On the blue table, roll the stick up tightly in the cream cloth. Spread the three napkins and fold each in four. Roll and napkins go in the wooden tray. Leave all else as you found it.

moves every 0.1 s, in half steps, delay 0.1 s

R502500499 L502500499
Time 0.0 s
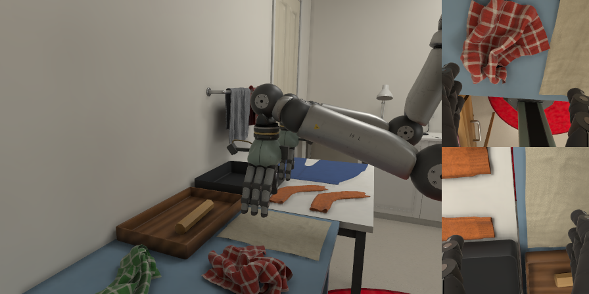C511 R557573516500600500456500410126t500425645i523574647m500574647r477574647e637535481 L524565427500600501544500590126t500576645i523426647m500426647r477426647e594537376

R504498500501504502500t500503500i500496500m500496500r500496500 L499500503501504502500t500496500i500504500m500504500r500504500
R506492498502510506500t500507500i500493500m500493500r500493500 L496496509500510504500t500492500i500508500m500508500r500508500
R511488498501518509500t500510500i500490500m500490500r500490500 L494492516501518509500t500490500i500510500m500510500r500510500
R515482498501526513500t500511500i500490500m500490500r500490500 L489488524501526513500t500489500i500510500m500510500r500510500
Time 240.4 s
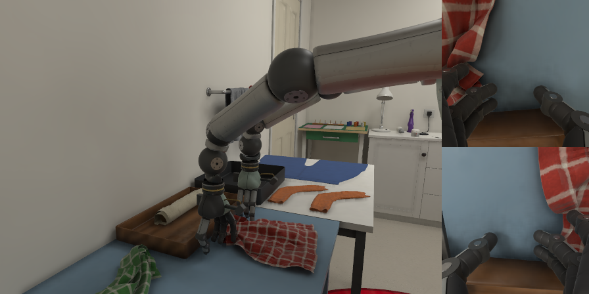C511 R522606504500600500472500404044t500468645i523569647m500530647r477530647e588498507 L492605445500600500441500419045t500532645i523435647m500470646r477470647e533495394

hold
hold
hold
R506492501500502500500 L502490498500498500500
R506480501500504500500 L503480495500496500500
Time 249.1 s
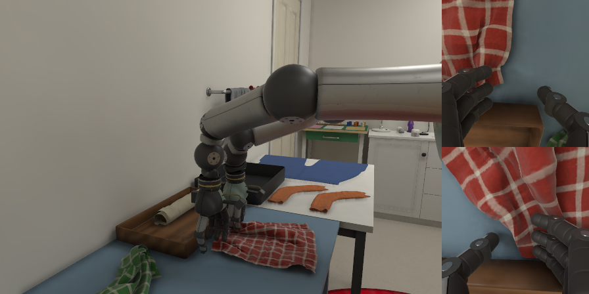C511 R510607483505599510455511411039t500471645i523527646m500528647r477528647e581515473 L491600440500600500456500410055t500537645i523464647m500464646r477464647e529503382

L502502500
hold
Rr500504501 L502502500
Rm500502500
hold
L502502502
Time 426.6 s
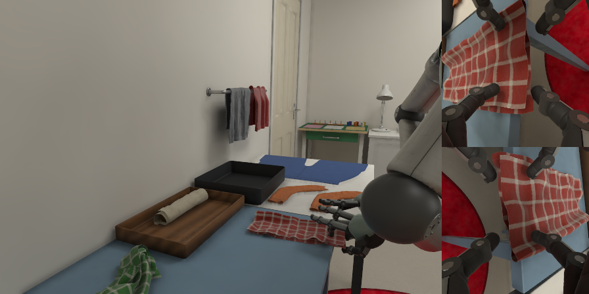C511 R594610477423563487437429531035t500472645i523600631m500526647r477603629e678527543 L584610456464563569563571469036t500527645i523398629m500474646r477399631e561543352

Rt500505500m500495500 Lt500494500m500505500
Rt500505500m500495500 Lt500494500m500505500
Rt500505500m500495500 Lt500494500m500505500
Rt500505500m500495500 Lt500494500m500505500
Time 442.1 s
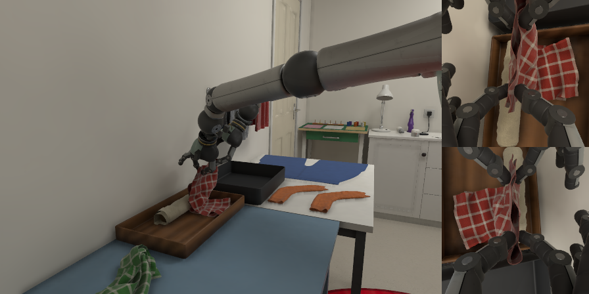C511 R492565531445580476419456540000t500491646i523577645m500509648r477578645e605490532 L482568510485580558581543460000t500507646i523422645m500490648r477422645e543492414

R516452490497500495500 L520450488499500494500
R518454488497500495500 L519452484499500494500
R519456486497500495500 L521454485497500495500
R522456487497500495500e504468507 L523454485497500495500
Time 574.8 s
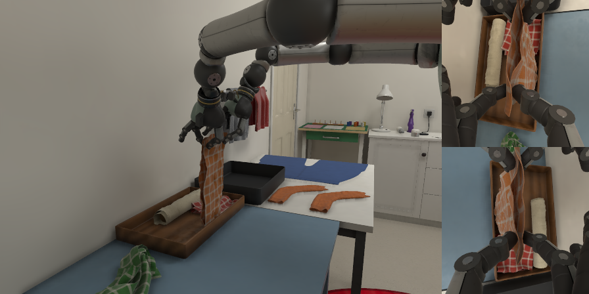C511 R500540494456585471414470542000t500494645i523586642m500511648r477578645e604469533 L489540470495585553585531458000t500504644i523413641m500488647r477422645e528474366

R504500499 L504500499
R506500499 L504498499
hold
L504500499
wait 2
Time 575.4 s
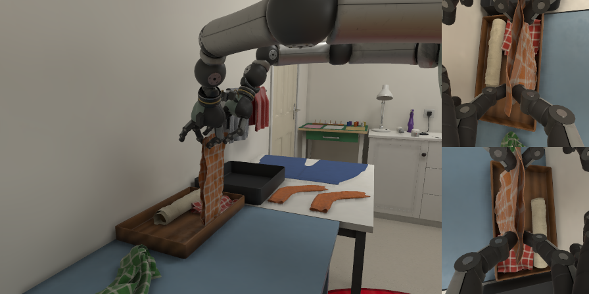C511 R500540494456585471414470542000t500494645i523586642m500511648r477578645e604469533 L489539470495585553585531458000t500504644i523413641m500488647r477422645e528474366

hold
R502510500 L502510500
R500520500 L500520500
R496532501500500502500 L496530501
R491536504501500504500e491514488 L491536504500500502500
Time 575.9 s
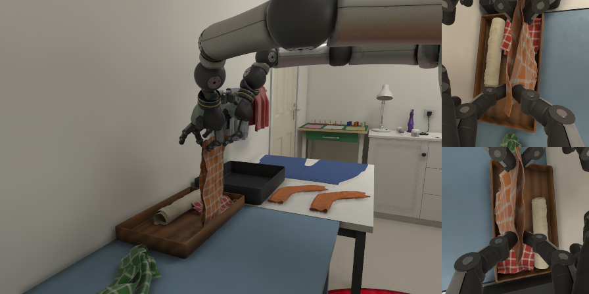C511 R499544494455585471415469542000t500494645i523586642m500511648r477578645e604471532 L488543470495585553585531458000t500504644i523413641m500488647r477422645e528476366

R483536508501500506500 L485538507501500506500
R480532510503500505500 L480534510504500507500
R478530511504500507500 L476530511504500507500
R474528512504500509500 L474528512504500507500
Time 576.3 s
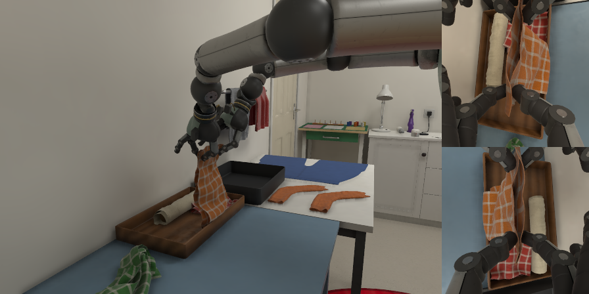C511 R494551496452583473416465541000t500494645i523586642m500511648r477578645e602475530 L483551473492583555584536459000t500504644i523413641m500488647r477422645e528480369

R474528514504500507500 L474526512504500509500
R474524514504500509500 L474526512504500509500
R474524512504502511500 L472524512504500509500
R474526512506502511500 L474524514506500511500
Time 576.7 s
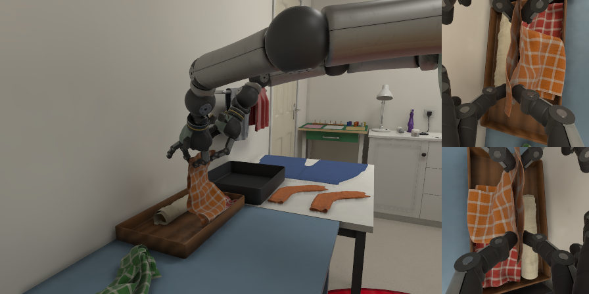C511 R488556499446581476419458540000t500494645i523586642m500511648r477578645e599480527 L476556476487581557581542460000t500504644i523413641m500488647r477422645e529484373

R472526512506500511500 L474526514507500513500
R474526514506500511500 L474526512505498513500
R474526512505500513500 L474526512504498511500
R474528514505500513500 L474526512507500513500
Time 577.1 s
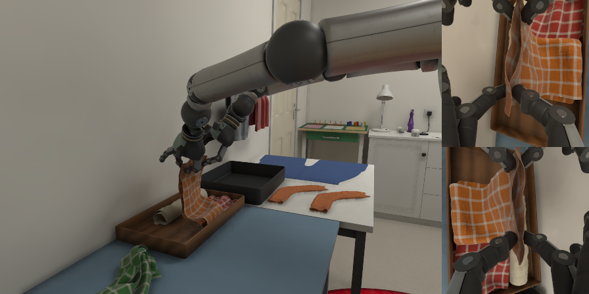C511 R481562502440577479422450538000t500494645i523586642m500511648r477578645e597485524 L469562479479577560577551462000t500504644i523413641m500488647r477422645e530488376

R476528513507500513500 L476528511507500513500
R478528511507500513500 L478530511507500513500
R480528510505500513500 L480528510507500513500
R485524507504500511500 L483524508504500511500
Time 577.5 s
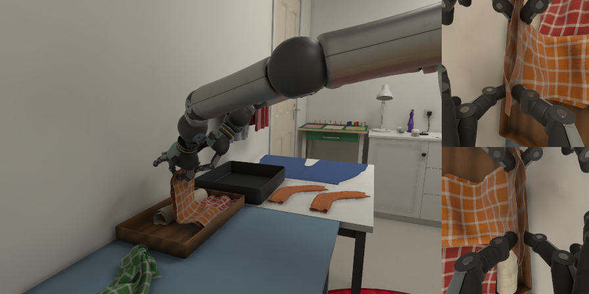C511 R475568505433572482427441535000t500494645i523586642m500511648r477578645e596491520 L464568482473571564572560464000t500504644i523413641m500488647r477422645e531494380

R491518506504502507500 L489518504504498507500
R497512505503502505500 L497512503503500505500
R500504500
hold
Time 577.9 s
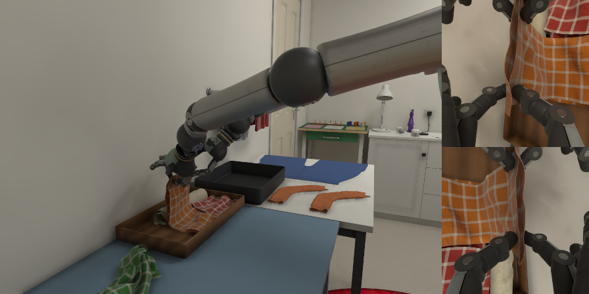C511 R473571506430570484430437534000t500494645i523586642m500511648r477578645e595494518 L461571483470569566569563466000t500504644i523413641m500488647r477422645e532497381

L504500499
hold
hold
R504508499500500502500 L504508499
R505516497501500504500 L505514497501498504500
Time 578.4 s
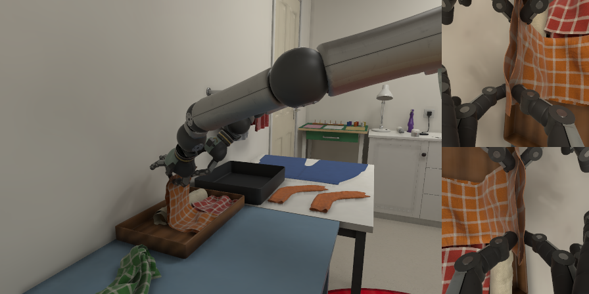C511 R473572506429569484430437534000t500494645i523586642m500511648r477578645e596494518 L461571483470569566569563466000t500504644i523413641m500488647r477422645e532497381

R509524496501500506500e502510498 L507522496503500505500
R511526496503500505500 L509528494503500505500e504514499
R511528494503500505500 L513530493501500506500
R515530493 L515528493
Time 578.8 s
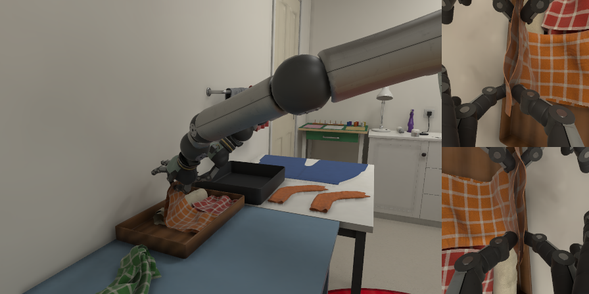C511 R474577505427567486433434533000t500494645i523586642m500511648r477578645e597497519 L463577482467567567567567467000t500504644i523413641m500488647r477422645e533500379

R521528492 L518528490
R523524491 L520522488
R522524489 L524524487
R522524487500498498500 L522524489500500498500
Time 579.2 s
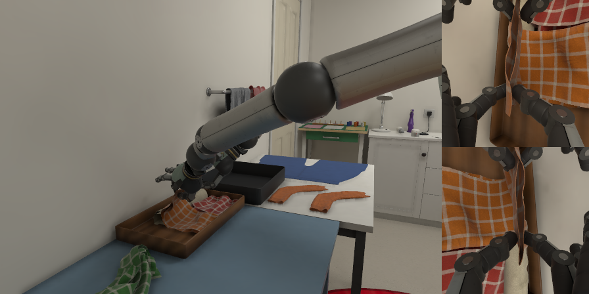C511 R478583503427566486433433533000t500494645i523586642m500511648r477578645e599501520 L467583480467567567567567467000t500504644i523413641m500488647r477422645e534504375

R522522489497500495500 L522522489499500494500
R522522489496500493500 L522522489496500493500
R522522489496500491500 L522522489496500493500
R524522489496500491500 L524522489496500491500
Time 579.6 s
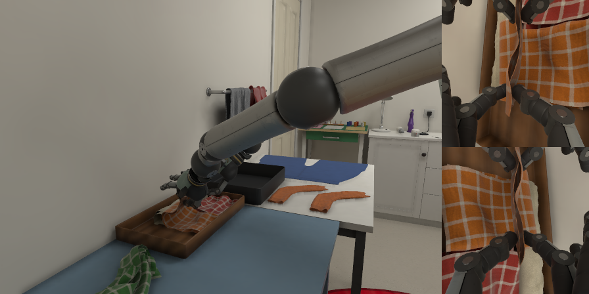C511 R483588500430570484430438535000t500494645i523586642m500511648r477578645e600502521 L471587477470569565570563466000t500504644i523413641m500488647r477422645e534505374

R524522489494500489500 L524522489494500489500
R525522491493500487500 L522520489493500487500
R522520489493500485500 L521520492493500485500
R521518492492500483500 L521520492492500483500
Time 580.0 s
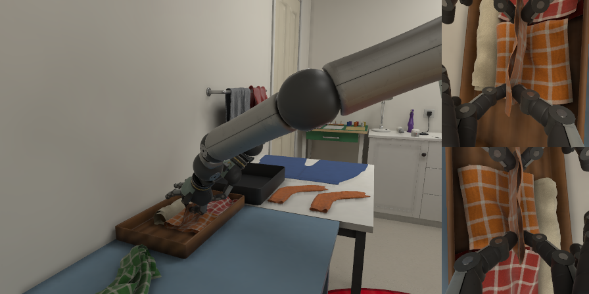C511 R488593498437575480424447537000t500494645i523586642m500511648r477578645e600503520 L476592475477575562576554463000t500504644i523413641m500488647r477422645e534506375

R515514493493500487500 L515514493493500487500
R509508496496500493500 L509508496496500493500
R507504496 L508504498497500497500
hold
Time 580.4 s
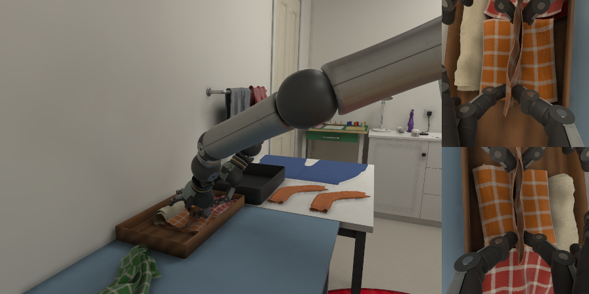C511 R490595497442579478421453539000t500494645i523586642m500511648r477578645e599503518 L478595474482579559579547461000t500504644i523413641m500488647r477422645e535506377

L502500500500500500500
hold
R502502502500500498500
R502504500499500496500 L502504498499500496500
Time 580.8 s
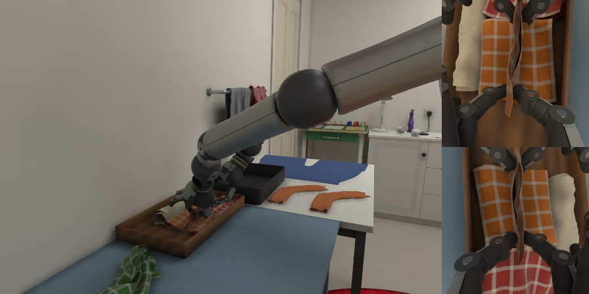C511 R490595497443579478421454539000t500494645i523586642m500511648r477578645e599503518 L478595474482579559579547461000t500504644i523413641m500488647r477422645e535506377

R500506498497500495500 L502508498496500493500
R500508498496500493500 L502508500496500493500
R502512500496500491500 L502508500496500493500
R504514499493500487500 L502514498494500489500
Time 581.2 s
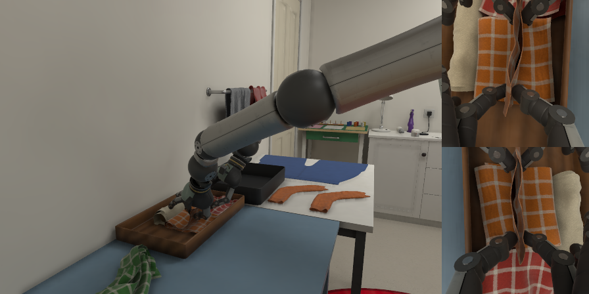C511 R489597497447581476418459540000t500494645i523586642m500511648r477578645e596504512 L478597474487581557582541460000t500504644i523413641m500488647r477422645e535505382

R506516499493500485500 L504514499493500485500
R508520500493500485500e469514411 L504514499491500486500e521494581
R506508499496500489500e477520409 L504508499494500489500e525496579
R502492498499500494500e487514437 L504498499497500495500e519500553
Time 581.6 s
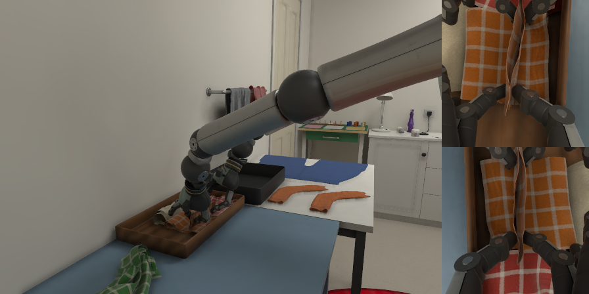C511 R490601497456585471414470542000t500494645i523586642m500511648r477578645e590507496 L477600474496585553585531458000t500504644i523413641m500488647r477422645e539505397

R503492497e497506474 Le510502527
Re499502496 Le504500511
hold
hold
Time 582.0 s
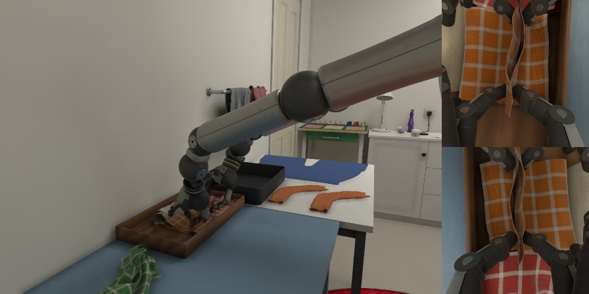C511 R489600497457586471414471542000t500494645i523586642m500511648r477578645e589508492 L478599474496585552586530458000t500504644i523413641m500488647r477422645e540505399

hold
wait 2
L507500496
L509500496
hold
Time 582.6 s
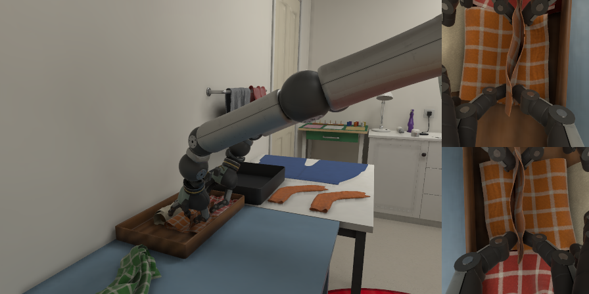C511 R489600497457586471414471542000t500494645i523586642m500511648r477578645e589508492 L478599474496585552586530458000t500504644i523413641m500488647r477422645e540505397

hold
hold
Rt500510495i500501499m500481491r500501499 L506498499t500493496i500497498m500517493r500499499
R508496498t500501498i500507495m500491495r500510495e501492514 L506496499t500501498i500496497m500509495r500490495
R510494498498500498500t500490500i500509494m500504498r500514492e500490518 L505494497500500498500t500513500i500489492m500497498r500484491
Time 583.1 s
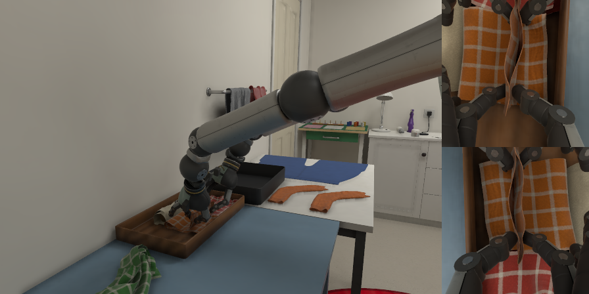C511 R489600497457586471414471542000t500493645i523586642m500511648r477578645e589507494 L478599474496585552586530458000t500504644i523413641m500488647r477422645e539505397

R510492500t500484500i500514489m500510499r500519489 L509494496499500496500t500518501m500491500r500478486
R515492495497500497500t500484500i500509493m500513500r500516489e497492503 L513494495497500497500t500518501m500489501r500484488
R521490492497500497500t500489500m500509501r500512491e498492502 L517492492497500497500t500511501
R527492490499500494500t500495500i500504497e503486526 L522488487499500494500t500505500i500496496m500497500r500496496
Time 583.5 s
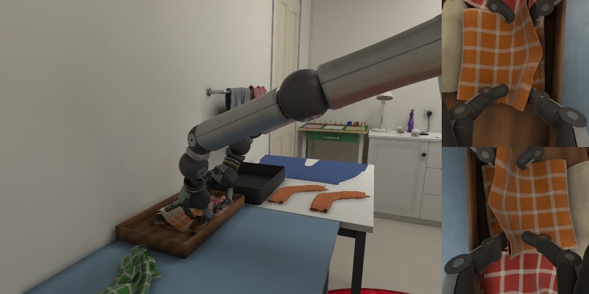C511 R490599496459586469413474542021t500480645i523597634m500519646r477599633e589505496 L479598473498586551586527457022t500520645i523403634m500481646r477401632e538504396

R529488490499500494500r500504496e510482549 L524486487499500496500i500496496m500499500r500498498
R526480488497500497500i500504496r500502498e513482550 L526484488497500497500r500498498
R526480488497500497500i500503497 L527482490497500497500i500493494
R527480490497500497500r500503497 L525480491497500495500r500495495
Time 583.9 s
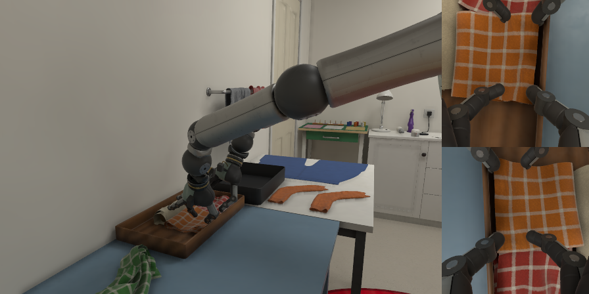C511 R495596494461587468413477543026t500478645i523600631m500521647r477601631e593501509 L484595471501587550587524457025t500522645i523403634m500479646r477403634e535502386

R525478491499500496500i500502498r500503497 L520478490
R521470492 L519470492i500498498
R517466492 L514466491
R511476496 L509476496
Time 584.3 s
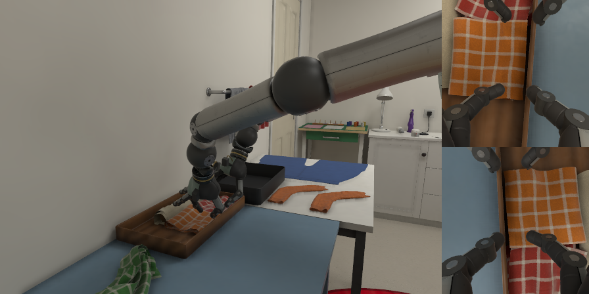C511 R499590492463587468412479543026t500478645i523602629m500521647r477600631e596498517 L487589469502587549588522457026t500523645i523397629m500479646r477402633e533499379

hold
L504502499
hold
hold
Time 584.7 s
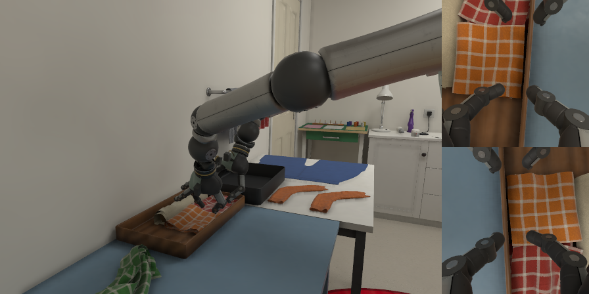C511 R499588492463587468412479543026t500478645i523602629m500521647r477600631e597497518 L488587469503587549588521457026t500523645i523397629m500479646r477402633e532499379

L504498499
Re495502495 Le498496509
Re496506499 Le495500507
R502498502e497508503 Le495508503
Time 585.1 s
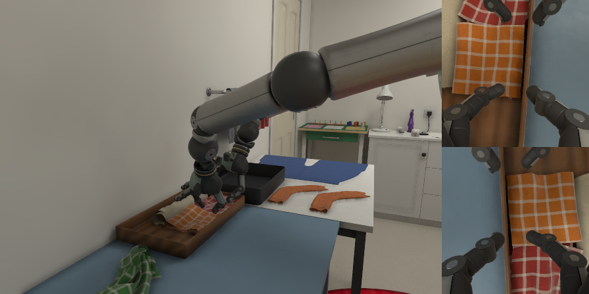C511 R499588492463587468412479543026t500478645i523602629m500521647r477600631e597498519 L488587468503587549588521457026t500523645i523397629m500479646r477402633e532499378

Re497510505 L502500500e494514501
R504500499e497514507 Le494516501
Re497514505 Le494514499
Re497514505 Le494514501
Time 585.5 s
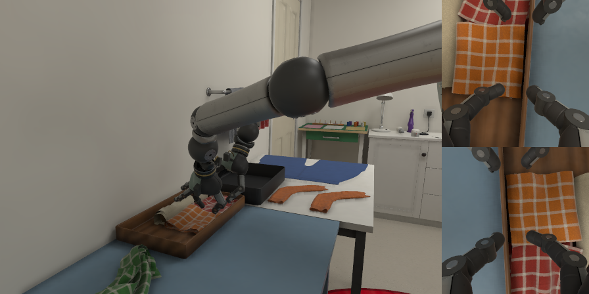C511 R499588492463587468412479543026t500478645i523602629m500521647r477600631e597501521 L488587469503587549588521457026t500523645i523397629m500479646r477402633e531502376

Re497514503 Le496516501
Re497514503 Le497516503
Re496514501 Le497514503
Re496514501 Le497514505
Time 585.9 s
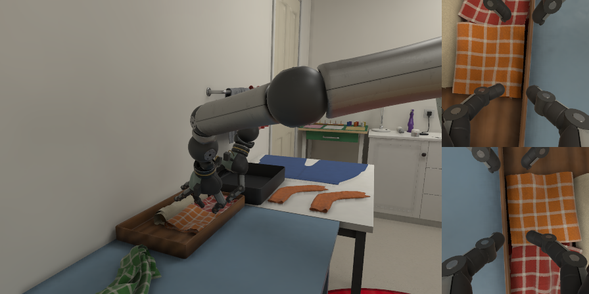C511 R499588492463587468412479543026t500478645i523602629m500521647r477600631e598505524 L488587469503587549588522457026t500523645i523397629m500479646r477402633e530506374

Re496512499 Le495514503
Re496514501 Le497514505
R504502501e496516501 Le497516505
Re494514501 Le497516505
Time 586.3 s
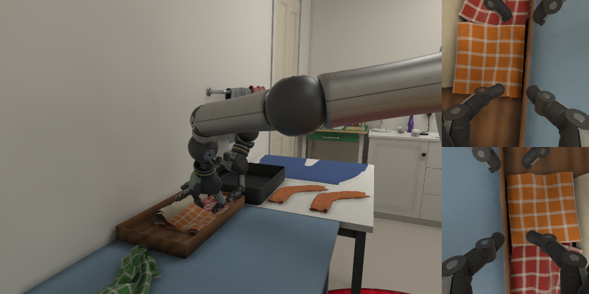C511 R499588492463587468412479543026t500478645i523602629m500521647r477600631e599508525 L488587468503587549588521457026t500523645i523397629m500479646r477402633e529509373

Re494512499 Le497514505
R504502499
L502502500
hold
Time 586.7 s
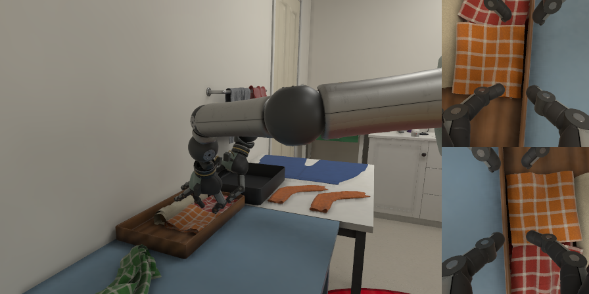C511 R499588492463587468412479543026t500478645i523602629m500521647r477600631e599510526 L488587468503587549588521457026t500523645i523397629m500479646r477402633e529511372

hold
hold
R500502500m500499500r500502498 L502500502
R490498502500498502500t500503500m500496500 L493496506502500502500t500497500m500503500
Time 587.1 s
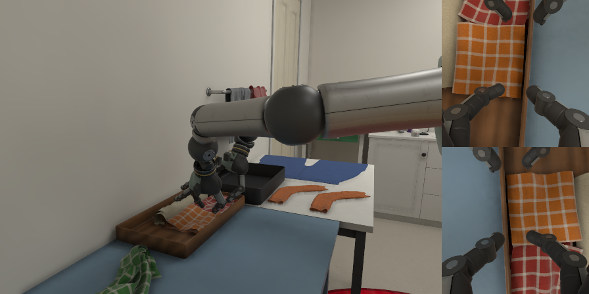C511 R499588492463587468412479543026t500478645i523602629m500521647r477600631e599510526 L488587469503587549588521457026t500523645i523397629m500479646r477402633e529511373

R481492506504498507500t500504500m500495500 L482492512503500505500t500496500m500504500
R466490513504500511500t500504500m500495500 L470490521506502511500t500496500m500504500
R455492520505500515500t500504500m500495500 L459490527507502515500t500496500m500504500
R451496521508500517500t500504500m500495500 L453496528508500517500t500496500m500504500
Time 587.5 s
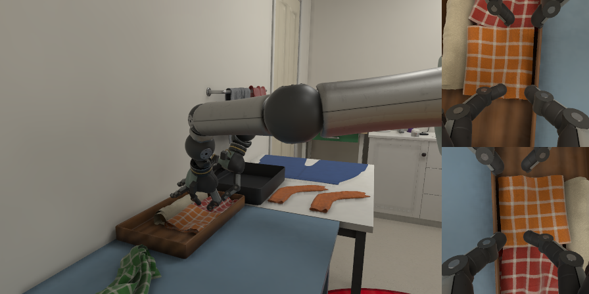C511 R493586494458586470413473542018t500481645i523602629m500516647r477600632e596510522 L482585472498585552586528457019t500519645i523397629m500483646r477402633e529511377

R451502521508500517500t500504500 L453500528508500517500t500496500m500504500
R452508522508502517500t500501500m500498499 L452510522507500515500t500496500m500504500
R454516524507502513500t500504499i500498502m500493498r500502498 L454518522507498513500t500498500i500501501m500504499r500496496
R459528521506500511500t500501500i500501500m500499500r500503497 L459530521506498511500t500500501i500501500m500501500r500495496
